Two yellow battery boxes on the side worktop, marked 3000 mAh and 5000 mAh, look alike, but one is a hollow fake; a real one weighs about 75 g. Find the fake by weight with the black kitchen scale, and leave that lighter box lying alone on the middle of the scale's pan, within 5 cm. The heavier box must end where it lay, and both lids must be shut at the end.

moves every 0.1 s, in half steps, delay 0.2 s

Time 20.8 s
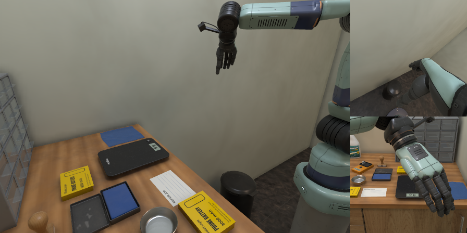C521 R551522460493598516538488592096t515488623i521606624m504606625r487607622l472604602e637479392

hold
R489504490500494498500
R475508476502484498500
R454514458505472497500
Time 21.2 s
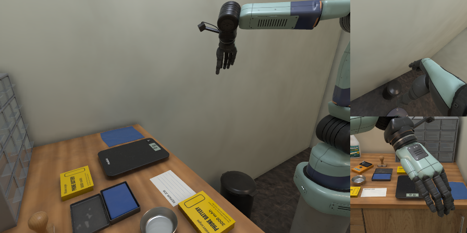C521 R551522460493598516538488592096t515488623i521606624m504606625r487607622l472604602e637479392

R440520444507464495500
R427524434507458493500
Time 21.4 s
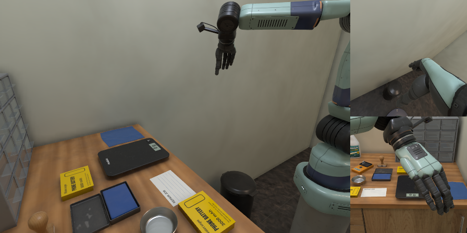C521 R549523458493598516534487593096t515488623i521606624m504606625r487607622l472604602e637479392

R424526429509454493500
R422526429507452495500
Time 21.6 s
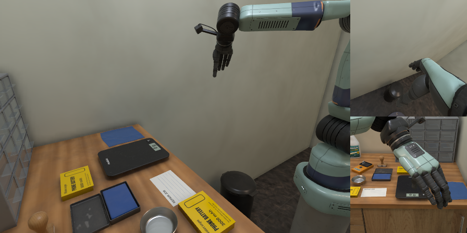C521 R544525453493598517524485596096t515488623i521606624m504606625r487607622l472604602e637479392

R422528427507452495500
R422528427507452495500
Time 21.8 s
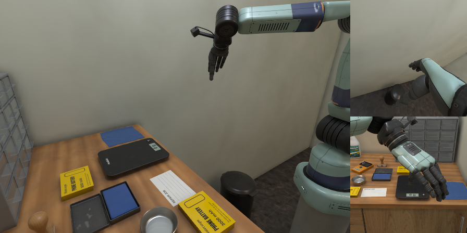C521 R538527448493598519511482598096t515488623i521606624m504606625r487607622l472604602e635479391

R422528427507454495500
R422528427507454495500
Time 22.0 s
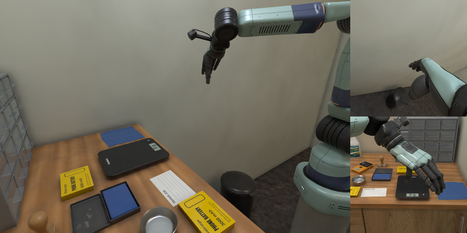C521 R532529442492598519498480598096t515488623i521606624m504606625r487607622l472604602e634479391

R422528429507454495500
R422528429507452495500
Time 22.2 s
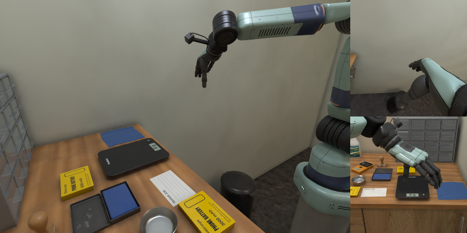C521 R525531436491597520485478596096t515488623i521606624m504606625r487607622l472604602e633480390

R422530429505452495500
R422530429505454495500
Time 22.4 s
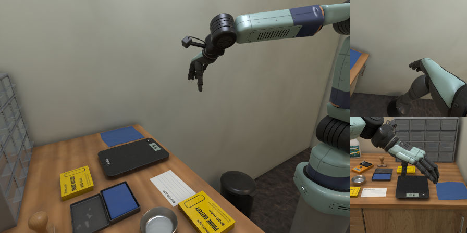C521 R519533431490597521472477593096t515488623i521606624m504606625r487607622l472604602e631480389

R422530427505454495500
R422530429507454495500
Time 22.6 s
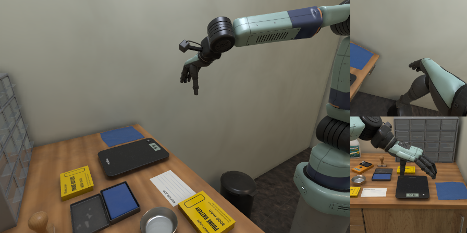C521 R512536425489597521459476588096t515488623i521606624m504606625r487607622l472604602e628481388

R422530427507454495500
R422530429507454493500
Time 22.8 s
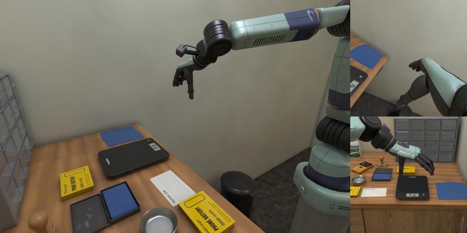C521 R506538419488597521448476582096t515488623i521606624m504606625r487607622l472604602e625482387

R422532429505454493500
R424532431505456493500
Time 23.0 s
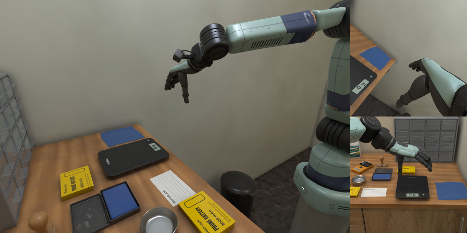C521 R500540413487597522438475574096t515488623i521606624m504606625r487607622l472604602e622483387

R424532429507456493500
R424534429507456493500
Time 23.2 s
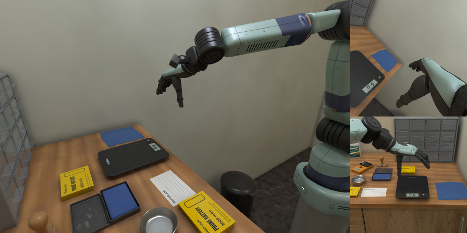C521 R493543408486597521428475565096t515488623i521606624m504606625r487607622l472604602e618484386

R422534429509456493500
R422534431509456491500
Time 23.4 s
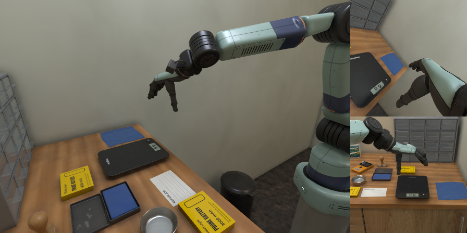C521 R487546402486597522420476555096t515488623i521606624m504606625r487607622l472604602e614486385

R422532429509456491500
R424534429509456491500
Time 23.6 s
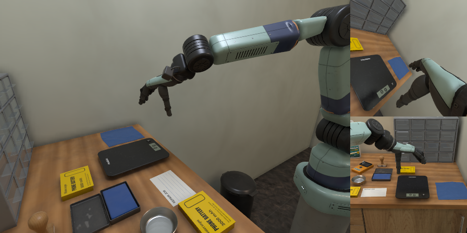C521 R481548396485596522413477544096t515488623i521606624m504606625r487607622l472604602e609488385

R426534432509456493500
R426534432511456494500
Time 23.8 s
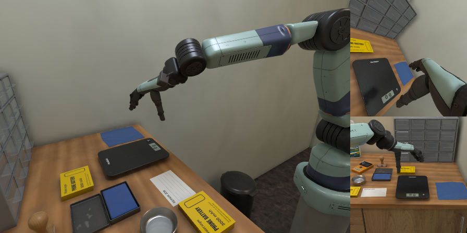C521 R474551391485596523408478532096t515488623i521606624m504606625r487607622l472604602e604491385

R426534432513456494500
R424536431513456492500
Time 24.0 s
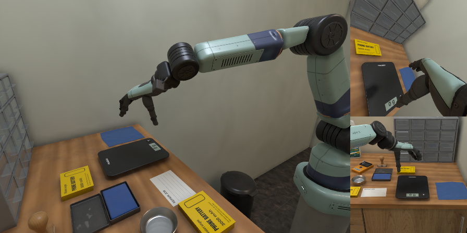C521 R468554385485596524404480520096t515488623i521606624m504606625r487607622l472604602e598494385

R426536432513456492500
R425536434515456492500
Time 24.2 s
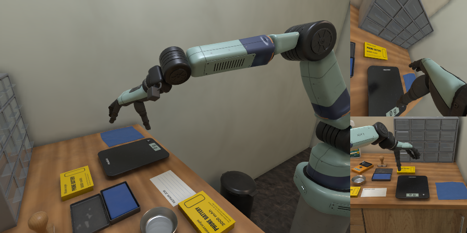C521 R462556380484595526402481508096t515488623i521606624m504606625r487607622l472604602e593498385

R428536432515456494500
R426536430517456495500
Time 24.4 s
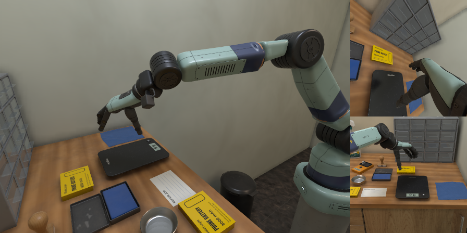C521 R456559374483595528401484495096t515488623i521606624m504606625r487607622l472604602e587503386

R428536432517458497500
R428536432517458497500
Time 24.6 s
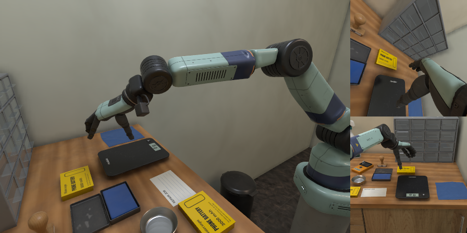C521 R450562369481594530403486482096t515488623i521606624m504606625r487607622l472604602e580509386

R431536434518458499500
R440534444516462502500
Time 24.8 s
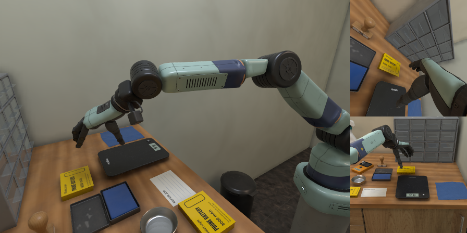C521 R444565363479592532405489470096t515488623i521606624m504606625r487607622l472604602e574517384

R451528454509468509500
R467518468504478513500
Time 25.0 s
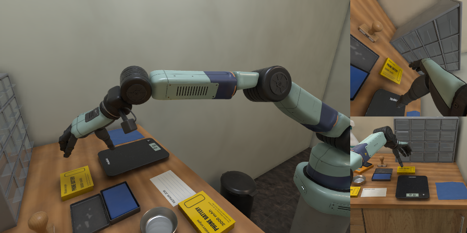C521 R438568358476591534409491458096t515488623i521606624m504606625r487607622l472604602e568527382

R478510482
hold
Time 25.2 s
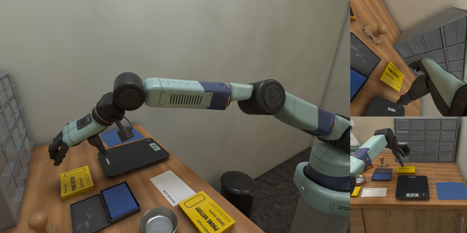C521 R434570354471589534414491450096t515488623i521606624m504606625r487607622l472604602e564536379

hold
hold
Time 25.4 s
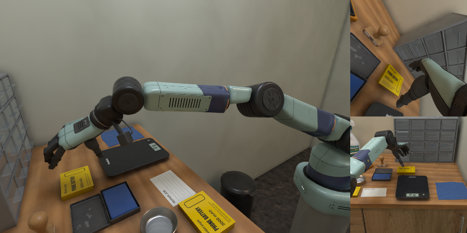C521 R433571353467588533416488447096t515488623i521606624m504606625r487607622l472604602e563538379

hold
R501526496501498496500
R501554492503498492500
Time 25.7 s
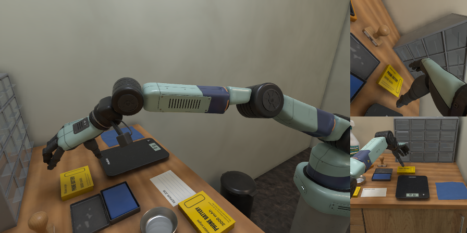C521 R432571353467588533416488447096t515488623i521606624m504606625r487607622l472604602e563538378

R502580488506498491500
R502588488506500491500
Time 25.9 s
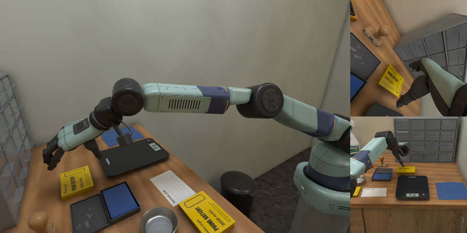C521 R432572352467588533416489447096t515488623i521606624m504606625r487607622l472604602e563539378

R501578492505500493500
R501564496
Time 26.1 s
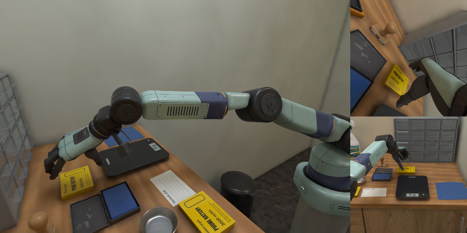C521 R433579351469589534416492446096t515488623i521606624m504606625r487607622l472604602e562541378

R500538498
hold
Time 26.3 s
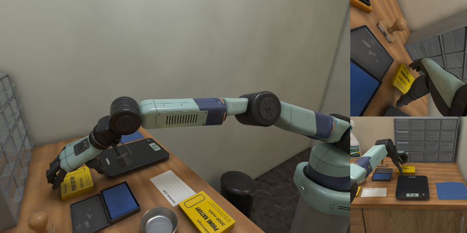C521 R433586351471589536416494446096t515488623i521606624m504606625r487607622l472604602e561544377

hold
hold
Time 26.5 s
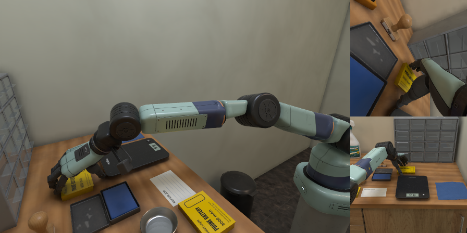C521 R433589351472589536416495446096t515488623i521606624m504606625r487607622l472604602e561545377

hold
R500504500
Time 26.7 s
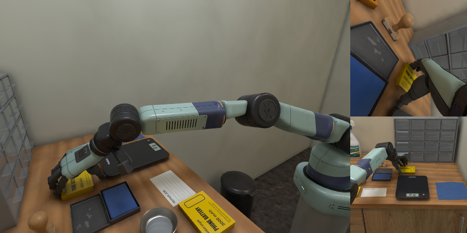C521 R433589351472589536416495446096t515488623i521606624m504606625r487607622l472604602e561545377

R500506500
hold
hold
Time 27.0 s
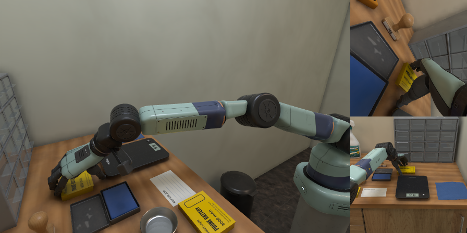C521 R433589351472589536416495446096t515488623i521606624m504606625r487607622l472604602e561545377

hold
R500480500t500504501i500498501m500499500r500494500l500496502
R500456500498500502500t500508502i500496501m500498500
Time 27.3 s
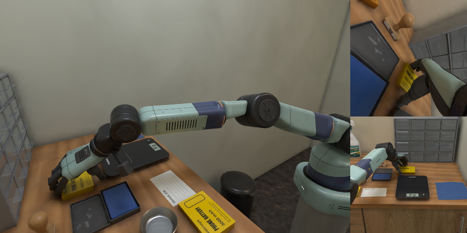C521 R433590351472589536416495446096t515488623i521606624m504606625r487607622l472604602e561545377

R500428500497500506500r500498500l500498501
R503414496495500507500t500499500m500497500r500501500
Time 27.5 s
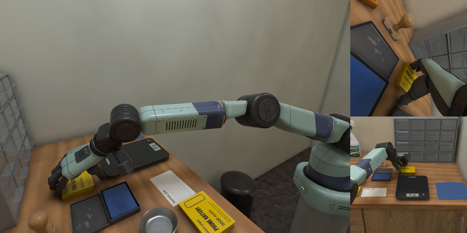C521 R433589351472589536416495446096t515490624i521605625m504606625r488603622l472602604e561545377

R506420487493498507500t500497499
R510438477491498505500
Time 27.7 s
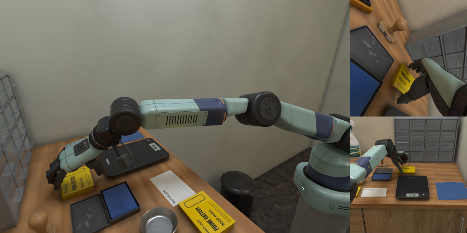C521 R433583351471589535416493446094t515495625i521602625m504605625r488602622l472601604e561544377

R510464477t500499500
hold
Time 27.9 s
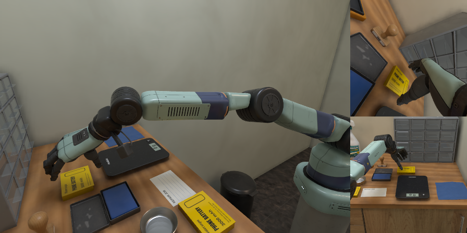C521 R433576350469589533416491446096t515492624i521602625m504603625r487603622l472601604e562541377

hold
hold
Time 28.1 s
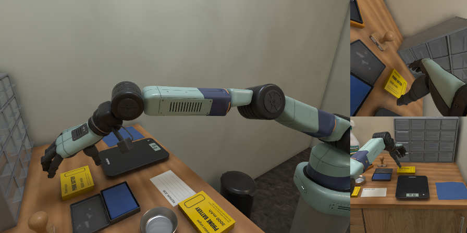C521 R434573347468589531417489446096t515491624i521602625m504603625r487603622l472601604e563539377

hold
R494524511504498499500
R491548521507498495500
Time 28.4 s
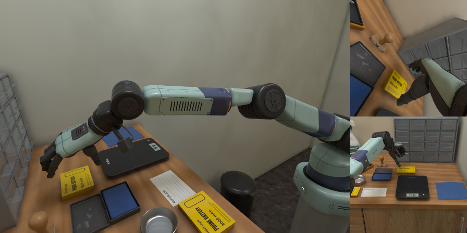C521 R434573347468589531417489446096t515491624i521602625m504603625r487603622l472601604e563538376

R488572526507498493500
R491580521507500493500
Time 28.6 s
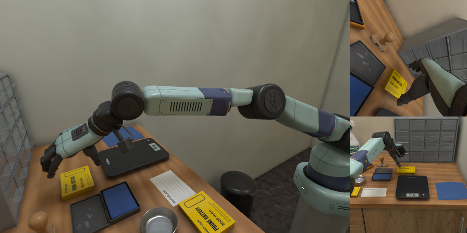C521 R434574348468589532417490445096t515491624i521602625m504603625r487603622l472601604e563539377

R494572513
R497558506505500497500
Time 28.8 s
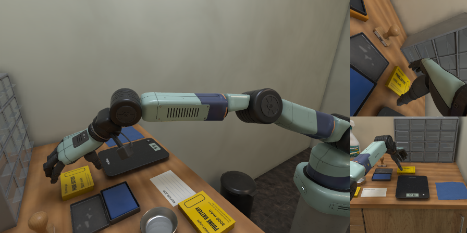C521 R433580350470589534417493445096t515491624i521602625m504603625r487603622l472601604e562542377

R497536504
hold
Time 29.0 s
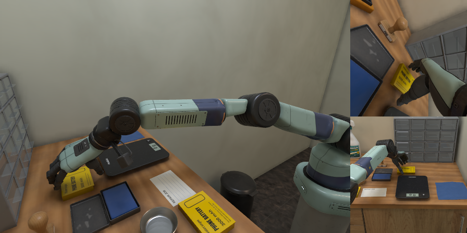C521 R432586351471589535417494445096t515491624i521602625m504603625r487603622l472601604e561545377

R500506500
hold
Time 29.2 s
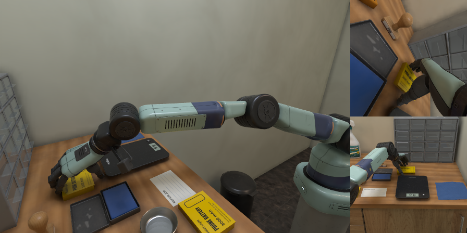C521 R432589351472589536417495445096t515491624i521602625m504603625r487603622l472601604e560546377

hold
hold
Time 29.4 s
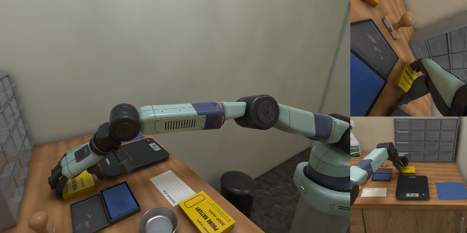C521 R432589351472589536417496445096t515491624i521602625m504603625r487603622l472601604e560546377

Rt500513500i500487500m500488500r500488500l500495503
hold
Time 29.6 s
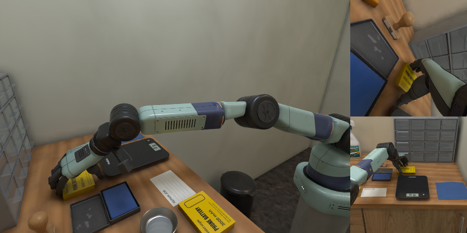C521 R432589351472589536417496445096t515491624i521602625m504603625r487603622l472601604e560546377

Rt501511500i500489500m500488500r500489500l501494503
Rt501504500i500501500m500495500l501492503
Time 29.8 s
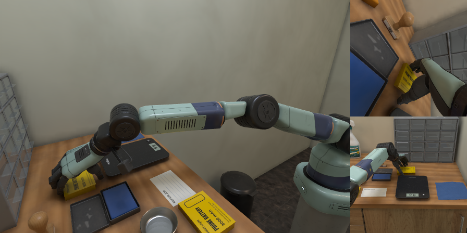C521 R432589351472589536417496445083t514497625i521594626m504596625r488596622l472599605e560546377

Rt501504501i500498500m500499500r500495500l501491503
Rt501510501i500495500
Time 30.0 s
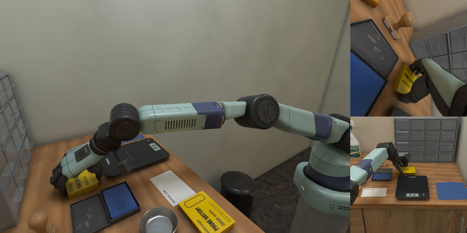C521 R432589351472589536417496445075t514501624i521590625m504591625r488590622l472595607e560546377

Rt502516500i500492500m500497499
Rt502517500m500496500
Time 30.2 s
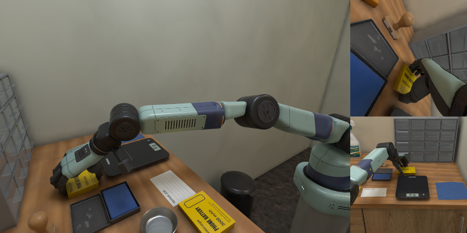C521 R432589351472589536417496445075t514501624i521590625m504591625r488588622l473589609e560546377

Ri500492500m500495500r500499500
Ri500490500m500494500r500498500l500499500
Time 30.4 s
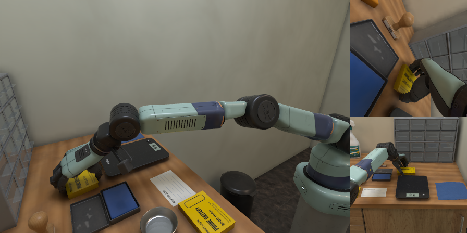C521 R432589351472589536417496445072t514504624i521590625m504592625r488586622l473588609e560546377

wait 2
R502476502
R507450509
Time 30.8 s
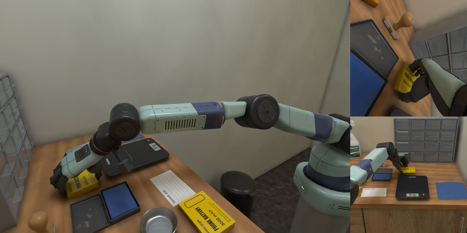C521 R432589351472589536417496445072t514504624i521590625m504592625r488585622l473586609e560546377

R523420524
R541410545500502500500
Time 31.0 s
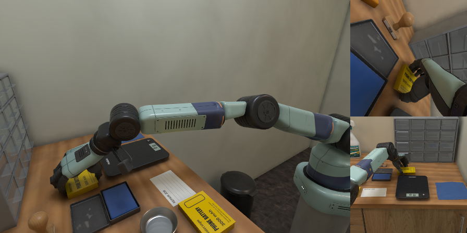C521 R433589351472589536417496445072t514504624i521590625m504592625r488584622l473586609e560546377

R564428567e561348576
R584458586500504500500
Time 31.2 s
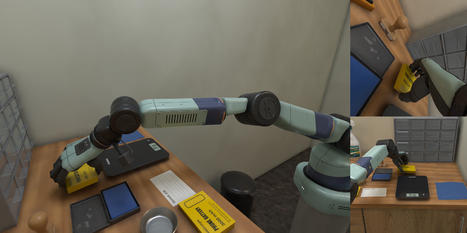C521 R434583353472589536417496445071t515504624i522590625m504591625r488584622l473586609e561542378

R596484596500504500500
R602498599500504500500
